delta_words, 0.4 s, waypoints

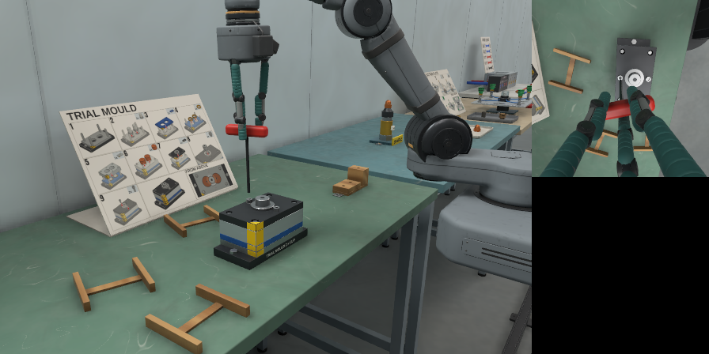R -37 170 856, 2 100 1, 99 -2 11, 29. Base. Camera 411, 0 30 95, 100 1 0

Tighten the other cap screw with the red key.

R right 1 down 14 away 2 ccw 1 close 9
